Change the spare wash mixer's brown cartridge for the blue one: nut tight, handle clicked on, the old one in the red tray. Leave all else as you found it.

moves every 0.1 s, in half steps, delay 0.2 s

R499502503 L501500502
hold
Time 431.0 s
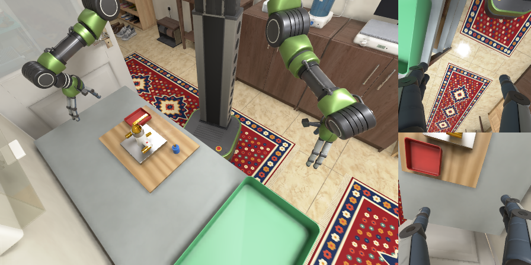C554 R363655401500600500459500409126t500425646i512574647m488574647e405570450 L596655338500600500541500591126t500575645i512426647m488426647e565580403

hold
L499502503
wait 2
R503504497498492501500t500507500i500493500m500493500
R508504493494482500500t500512500i500488500m500488500
R513506489492472501500t500511500i500489500m500489500
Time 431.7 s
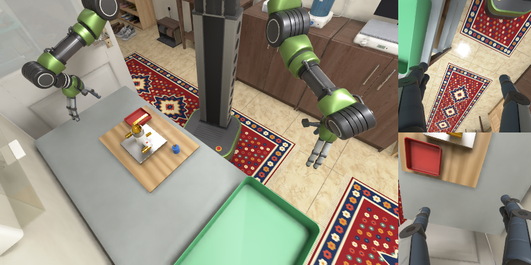C554 R363655401500600500459500409126t500425646i512573647m488573647e405570449 L596655338500600500541500591126t500575645i512426647m488426647e565580403

R517504488490464501500t500510499i500490499m500490499
R519502487490460501500t500511499i500490499m500490499
R522502489492458501500t500511500i500489500m500489500
R522502491492456501500t500512500i500488500m500488500
R523500492494456502500t500513500i500487500m500487500
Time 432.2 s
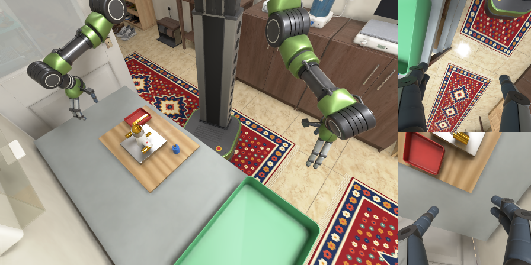C554 R366656398500600494481494402094t500444645i512555646m488555646e410575452 L596655338500600500541500591126t500575645i512426647m488426647e565580403

R525498498494456502500t500512500i500488500m500488500
R525496500496456501500t500505500i500496500m500496500
R526494502498456501500t500520496i500484498m500484498
R527494504499456503500t500505500i500496500m500496500
R526492508501458502500t500521495i500483497m500483497
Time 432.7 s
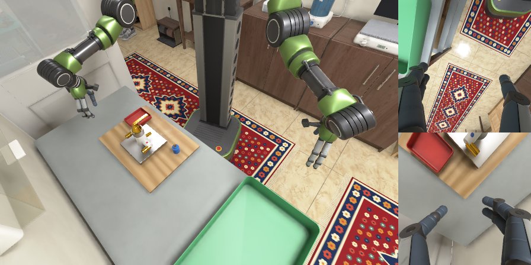C554 R371655397502600491512490401063t500459645i512540647m488540647e417581456 L596655338500600500541500591126t500575645i512426647m488426647e565580403

R525490511501458504500t500493502i500504501m500504501
R523488513503456503500
R524486515503456503500t500488502
R525484519506456504500
R524484522506458504500
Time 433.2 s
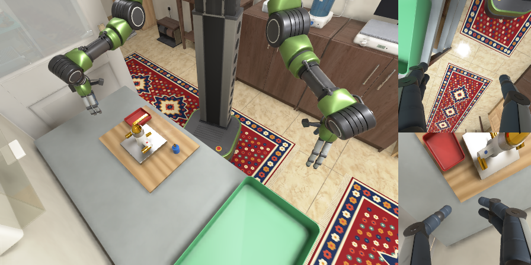C554 R376653398503600492542492410053t500465646i512535647m488535647e423586461 L596655338500600500541500591126t500575645i512426647m488426647e565580403

R520484523508462504500
R518484522508466504500
R515486520508472504500
R512488517506478504500
R506494513503486503500
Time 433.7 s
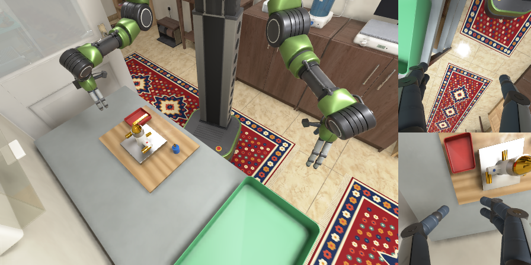C554 R381649402501600498566497425057t500462645i512536647m488536647e429591467 L596655338500600500541500591126t500575645i512426647m488426647e565580403

R503498508503492501500
hold
hold
hold
hold
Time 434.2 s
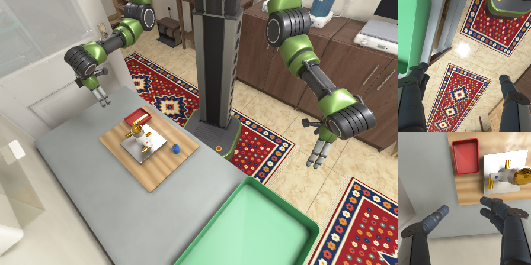C554 R382648403500600500572500431057t500462645i512536647m488536647e431592470 L596655338500600500541500591126t500575645i512426647m488426647e565580403

hold
hold
R499504504
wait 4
B499507500
B497518500
B495530500
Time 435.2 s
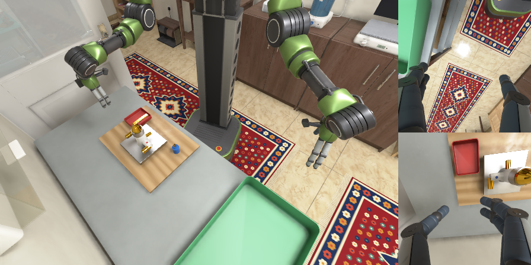C554 R382648404500600500572500431057t500462645i512536647m488536647e431592470 L596655338500600500541500591126t500575645i512426647m488426647e565580403

B493540500
R512496498 B492548500
B492552500
B492553501
B492550501
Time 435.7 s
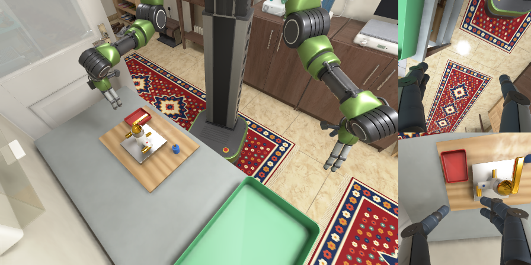C554 R399648399500600500572500431057t500462645i512536647m488536647e449592466 L613655334500600500541500591126t500575645i512426647m488426647e582580398

B493544500
L493496504 B494535500
B496524500
B498512500
hold
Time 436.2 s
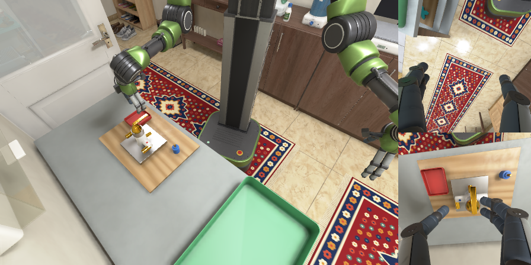C554 R425648392500600501572501431057t500462645i512536647m488536647e473592459 L639655327500600500541500591126t500575645i512426647m488426647e607580392

hold
hold
hold
hold
hold
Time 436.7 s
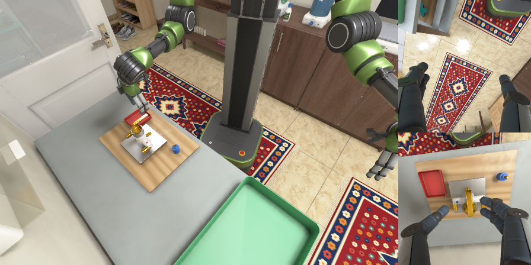C554 R426648392500600500572500431057t500462645i512536647m488536647e476592458 L641654327500600500541500591126t500575645i512426647m488426647e610580391

hold
hold
hold
hold
R499500503 L499502503
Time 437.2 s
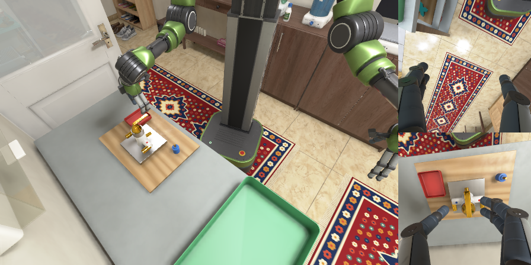C554 R428648391500600500572500431057t500462645i512536647m488536647e477592458 L642655327500600500541500591126t500575645i512426647m488426647e611580391

Re499508496 L501510502e501506497
Re499518496 L503520501e499518498
Re499528496 L501530502e499528498
Re498536494 L501536502e499536498
Re497540492 L499542503e499542498
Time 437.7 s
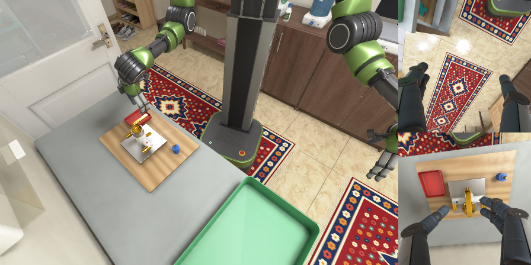C554 R427648392500600500572500431057t500462645i512536647m488536647e477593458 L642656327500600500541500591126t500575645i512426647m488426647e610581391

Re497544492 L499546503e499548498
Re497546491 L499548503e499550498
Re495544491 L499548503e499548498
Re494540489 L499544503e499544498
R499502503e494532489 L499538503e499536498
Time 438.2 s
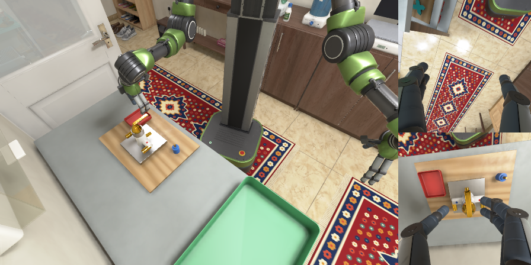C554 R427648391500600500572500431057t500462645i512536647m488536647e476602457 L642665327500600500541500591126t500575645i512426647m488426647e611590391

R499504503e495524491 L499530503e499528498
Re497514492 Le499516498
hold
hold
hold
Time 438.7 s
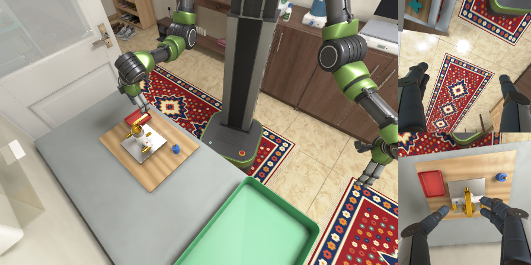C554 R427648392500600500572500431057t500462645i512536647m488536647e476609457 L642672327500600500541500591126t500575645i512426647m488426647e610597391

R487508485494500496500t500504500i500496500m500496500 L501502502
R475514468491502491500t500512500i500488500m500488500
R467524456489504487500t500512500i500488500m500488500
R467534456489504487500t500504499i500497499m500497499
R475548470t500516496i500488497m500488497
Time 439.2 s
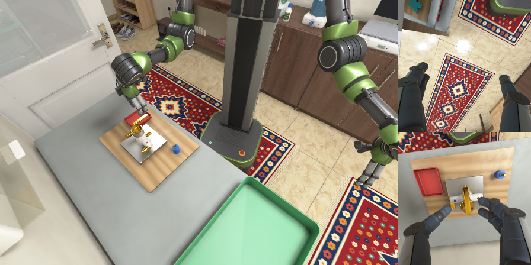C554 R425649388503600497572496430044t500469646i512530647m488530647e475608455 L642672327500600500541500591126t500575645i512426647m488426647e610597391

R487560485494500496500t500504499i500496499m500496499
R497562497t500516495i500487497m500487497
R501552502t500497502i500502501m500502501
R499536503t500494503i500503502m500503502
Rt500497503i500500502m500500502
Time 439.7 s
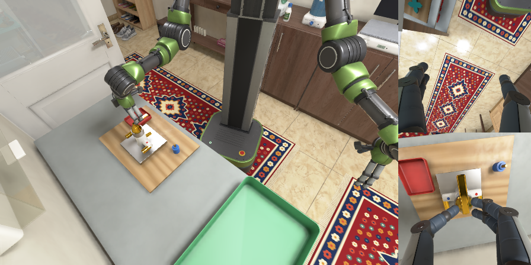C554 R421659383508599493571490430016t500484642i512518644m488518644e470605451 L642672327500600500541500591126t500575645i512426647m488426647e611597391

R499508503498498501500t500502501
R499502503498496501500t500505500i500495500m500495500
Rt500505500i500495500m500495500
Rt500505500i500495500m500498500
R499502503500498500500t500505500i500498500m500501500
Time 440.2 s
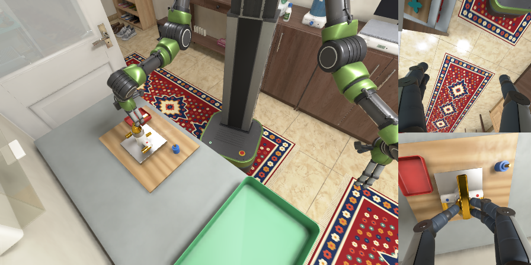C554 R421662383508599493572489431018t500482645i512517647m488518647e471606451 L642673327500600500541500591126t500575645i512426647m488426647e611597391

Rt500505500i500501500m500501500
Rt500512495i500489496m500488496
Rt500524486i500477490m500477491
R501494502t500532478i500469484m500470485
R501480502
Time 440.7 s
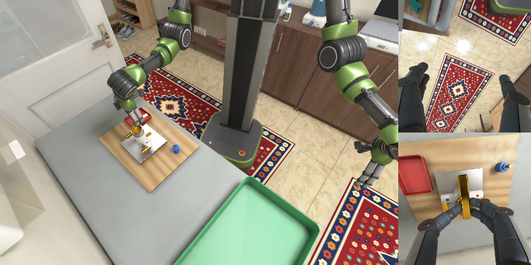C554 R421662383508599493572489432011t500488645i512516647m488517647e471606452 L642673327500600500541500591126t500575645i512426647m488426647e611597391

R499464503
R499450504t500530480i500470484
R503456509
R511468522
R521494537
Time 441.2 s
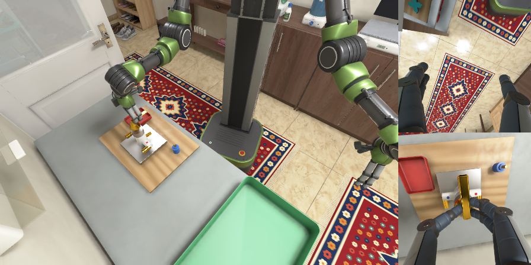C554 R421657383508599493572489432009t500489644i512515647m488516646e471606452 L642673327500600500541500591126t500575645i512426647m488426647e611597391

R533522556
R542550570
R548570581
R549582583
R548590581
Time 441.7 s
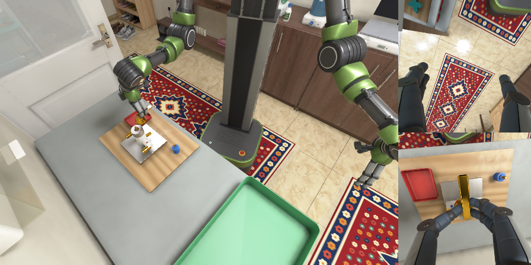C554 R427659392508599493572489432009t500489644i512515647m488516646e475610459 L642673327500600500541500591126t500575645i512426647m488426647e611597391

R547594577
R542594570
R535590560
R527584548
R517574532
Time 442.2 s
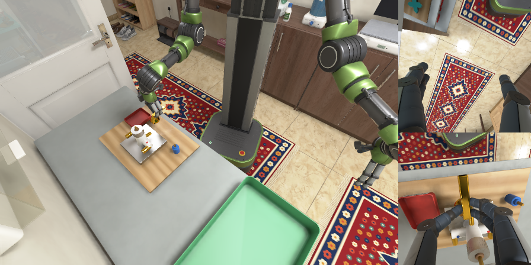C554 R437677408508599493573489432009t500489644i512515647m488516646e484616476 L642673327500600500541500591126t500575645i512426647m488426647e611597391

R511564520t500529482i500469484m500471486
R503554509
R502546506
R499534504t500516492i500483493m500484494
Rt500501500i500499500m500499500
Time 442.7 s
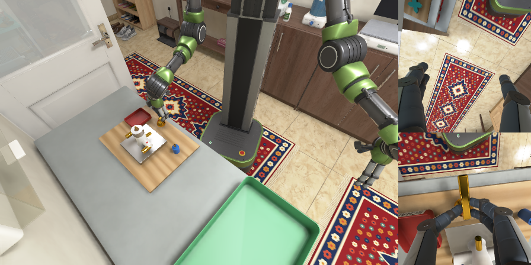C554 R440691413508599493572489432009t500489644i512515647m488516646e487617481 L642673327500600500541500591126t500575645i512426647m488426647e611597391

Rt500499500i500501500m500501500
Rt500498500i500503500m500503500
Rt500498499i500504500m500504500
Rt500494500i500505500m500505500
Rt500493501
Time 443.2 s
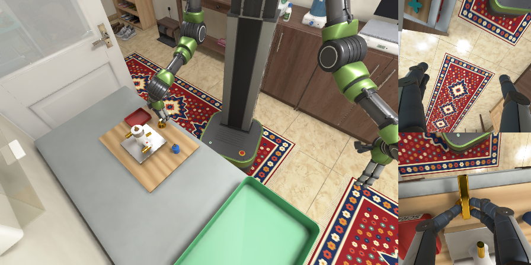C554 R440694413508599493572489432015t500486644i512518647m488518647e487617480 L642673327500600500541500591126t500575645i512426647m488426647e611597391

Ri500502500m500501500
Rt500497501
hold
hold
Rt500499500
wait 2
R500484500t500492500i500508500m500508500
R498464501t500485500i500515500m500515500
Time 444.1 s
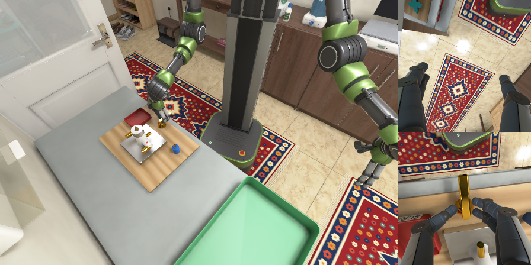C554 R440694413508599493572489432027t500478645i512522647m488521647e487617480 L642673327500600500541500591126t500575645i512426647m488426647e611597391

R494446494501500502500
R485438482
R474434460503500503500
R461432439504500505500
R451434422506498504500
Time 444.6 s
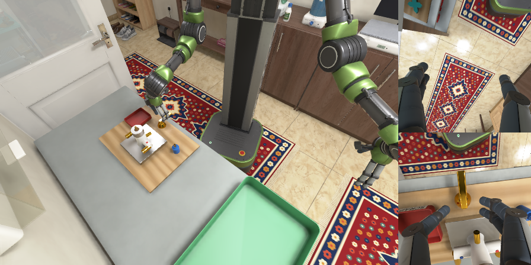C554 R439685411507600493573490432055t500463645i512536647m488535647e487617480 L642672327500600500541500591126t500575645i512426647m488426647e611597391

R444438415506498504500
R443440411506498504500
R444444413504500505500
R448450418504500505500
R453456427
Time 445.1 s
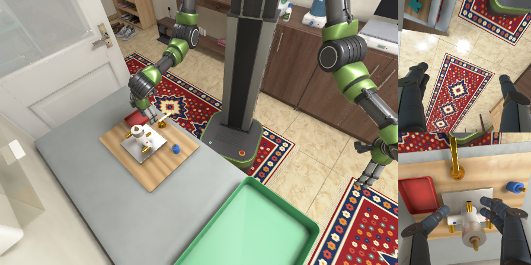C554 R429672395504600497573495432056t500463645i512536647m488536647e479613464 L642673326500600500541500591126t500575645i512426647m488426647e611597391

R458464438504498505500
R467472450
R479482469501500504500
hold
hold
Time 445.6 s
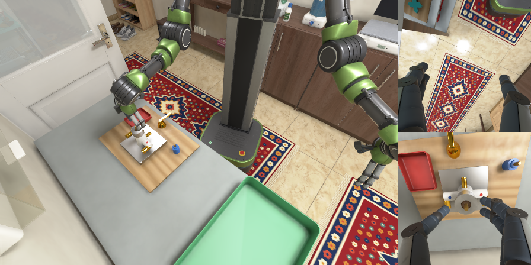C554 R420663381501600500574499433056t500463645i512536647m488536647e471604448 L642673327500600500541500591126t500575645i512426647m488426647e611597391

hold
hold
R496522501500502500500
R496542501500504500500
R496556501
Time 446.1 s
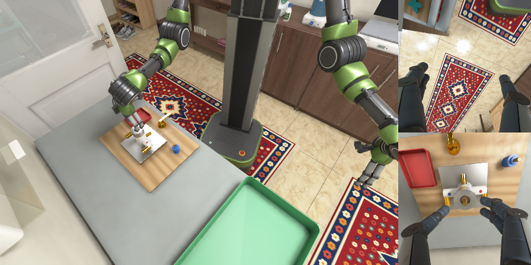C554 R419663380500600500574500432056t500463645i512536647m488536647e470602446 L642673327500600500541500591126t500575645i512426647m488426647e611597391

R497560503
R497554503
R499544504
R499528503
Rt500504500i500495500m500496500
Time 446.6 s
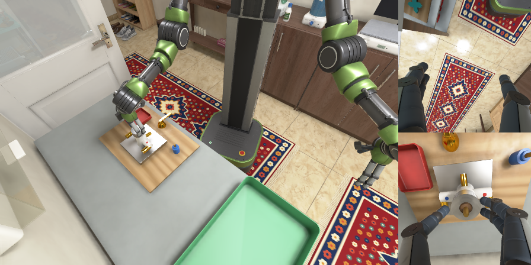C554 R418673380500600500572500431056t500463645i512536647m488536647e469601444 L642673327500600500541500591126t500575645i512426647m488426647e611597391

R499506503500498500500t500505500m500495500
R501502502500496500500t500505500i500494500m500495500
Rt500505500i500500499m500499500
Rt500501500i500499499
R499502503500498500500t500516496i500486497m500487497
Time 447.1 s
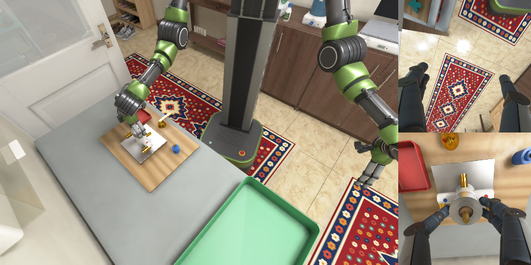C554 R418676380500600500573500432049t500467645i512534647m488533647e468601443 L642673327500600500541500591126t500575645i512426647m488426647e611597391

R499502503t500532487i500473492m500474492
Rt500542479i500464487m500465487
Rt500540480
R499500503500488500500t500540480i500463487m500465487
R501500502500466500500
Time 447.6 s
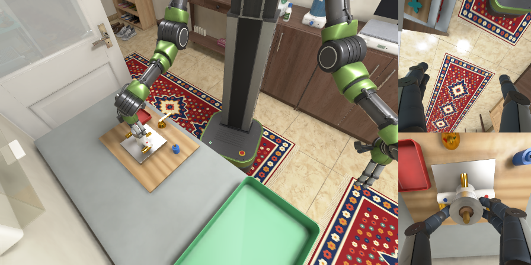C554 R418676380500600500574500433044t500471644i512533646m488531646e468601443 L642673327500600500541500591126t500575645i512426647m488426647e611597391

R501500502500436500500
R501500502498406501500
R499500503498384501500
R499500503499372503500
R499500503499368503500
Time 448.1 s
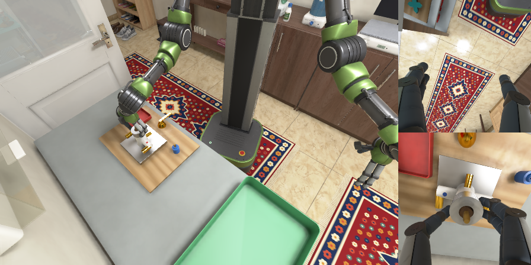C554 R418676379501600500594499465044t500471644i512533646m488531646e471604449 L642673327500600500541500591126t500575645i512426647m488426647e610597391

R499500504499368503500
R497500503499378503500
R497500503497396503500
R495500504497422503500t500522493i500480496m500481496
R495500504499450503500t500499500i500499500m500499500
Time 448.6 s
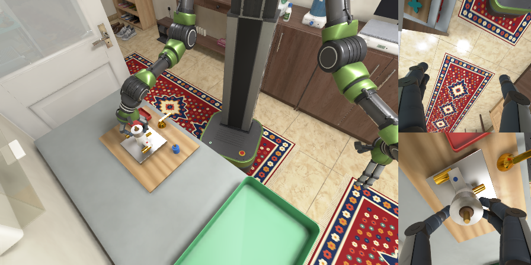C554 R419676379501600501585499552044t500471644i512533646m488531646e476611462 L642673327500600500541500591126t500575645i512426647m488426647e611597391

R495500504498472501500t500498500i500501500m500501500
R495500504498486501500t500498500i500502500m500502500
Rt500497500i500503500m500502500
Rm500502500
hold
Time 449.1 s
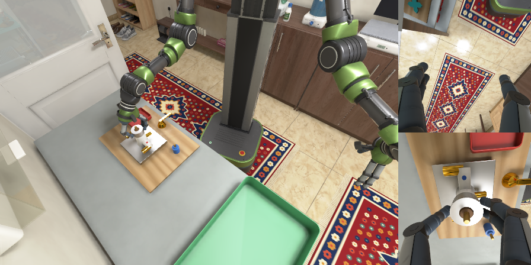C554 R419676379500600500566500575050t500468644i512536647m488535647e476612465 L642673327500600500541500591126t500575645i512426647m488426647e611597391

Ri500499500
hold
R499502503
R499502503500518500500
R499502503500548500500
R499502503502584499500
R499502503500614500500
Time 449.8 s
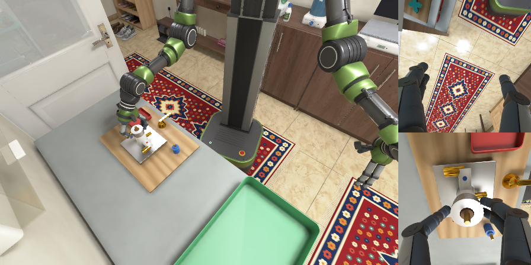C554 R418676379500600500568500574053t500466644i512536647m488536647e476612466 L642673327500600500541500591126t500575645i512426647m488426647e610597391

R499502503500632500500t500498500
R498500501499642503500t500497501
R496500501501646502500
R496498501501646502500
R497498503501646502500
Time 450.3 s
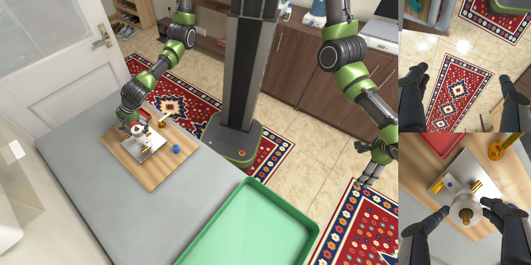C554 R419676380501600500600499506055t500464645i512536647m488536647e475609457 L642673327500600500541500591126t500575645i512426647m488426647e611597391

R499500504501646502500
R499500504503646501500
R499500504502646499500
R499498504502644499500
R499498504502644499500
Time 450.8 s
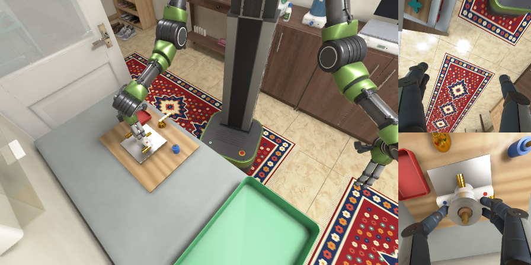C554 R419676379500600499555499417056t500463645i512536647m488536647e466598440 L642673327500600500541500591126t500575645i512426647m488426647e611597391

R499498504501646497500
R501498504501646497500
R501498504501646497500
R501500504501646497500
R501500504499646498500
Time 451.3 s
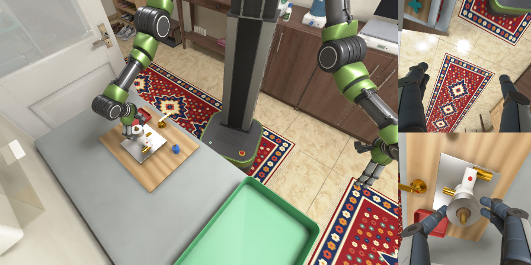C554 R419676379499600499456499410057t500463645i512536647m488536647e453582429 L642673327500600500541500591126t500575645i512426647m488426647e611597391

R501500502499644498500
R501500502499644498500
R501500502499644498500
R501502502499646498500
R501500504497646499500
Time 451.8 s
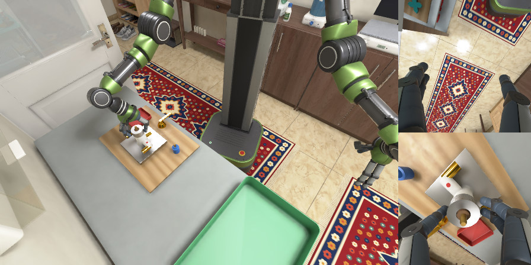C554 R419676379499600500400499493057t500462645i512536647m488536647e453593442 L642672327500600500541500591126t500575645i512426647m488426647e611597391

R503500503497646499500
R503500501497646499500
R501500502497646499500
R501502502497644499500
R500502500496636501500t500505500i500495500m500495500
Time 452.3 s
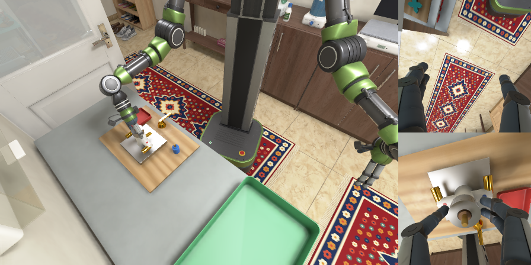C554 R418676379499600501444499583057t500463645i512536647m488536647e464607458 L642672327500600500541500591126t500575645i512426647m488426647e611597391

R499500498496624501500
R499500498496594501500t500505500i500495500m500495500
R499500498496556501500t500501500i500499500m500499500
Rt500515496i500488497m500487497
Rt500529489i500476493m500475493
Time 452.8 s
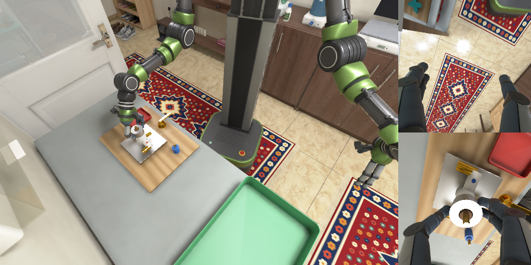C554 R418676379500600501532499595049t500467646i512533647m488534647e474612466 L642673327500600500541500591126t500575645i512426647m488426647e611597391

Rt500536484i500470490m500468490
Rt500532486i500472491m500471491
R500500500500496500500t500529489i500474493m500471492
R502500499500470500500t500527490i500475493m500472493
R503500501500438500500m500473493
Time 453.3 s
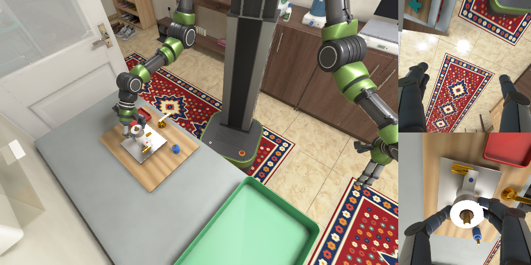C554 R418676379500600500543500590044t500471644i512531646m488533646e475612466 L642672327500600500541500591126t500575645i512426647m488426647e610597391

R503500501500402500500t500526491i500476494m500474493
R503500501499378498500t500526491i500477494m500475493
R503500501499362498500t500525491i500478494
R503500503497356499500t500525492i500479494m500476494
R503500503497354499500m500477494
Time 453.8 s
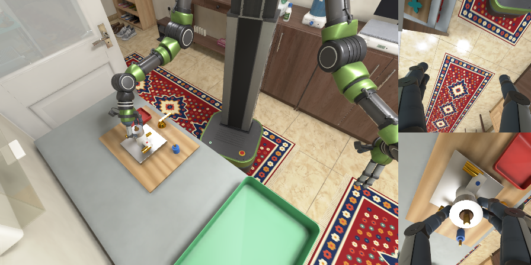C554 R418676379500600501498499600044t500470644i512531646m488533646e471611464 L642673327500600500541500591126t500575645i512426647m488426647e611597391

R501500504499354498500t500525492
R500500506499352498500
R498500507501352497500
R498500507501354497500t500525492i500481495m500478494
R496500508503354497500
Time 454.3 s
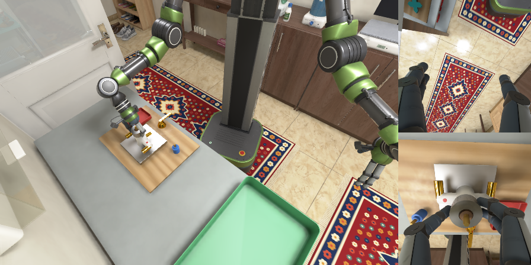C554 R419676379498600500413499550044t500470644i512530646m488532646e459602453 L642673327500600500541500591126t500575645i512426647m488426647e611597391

R496500508504354499500
R494500508502354499500
R494500508503354501500m500480495
R492500507503354501500
R491500505503352501500
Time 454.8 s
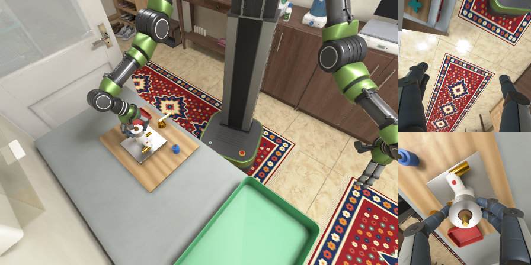C554 R420676379500600499413499450045t500468644i512529646m488531646e451586435 L642673327500600500541500591126t500575645i512426647m488426647e611597391

R489500506503352501500
R489500504501354504500
R488500502501354504500
R487500500499354504500
R487500500499354504500
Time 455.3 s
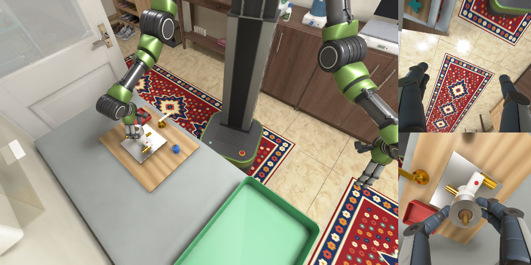C554 R420676380502600499500499400045t500469644i512529646m488531646e458588432 L642673327500600500541500591126t500575645i512426647m488426647e610597391

R489500497499354504500
R489500497497354505500
R490500495497352505500
R492500494497352503500
R494500494497352503500
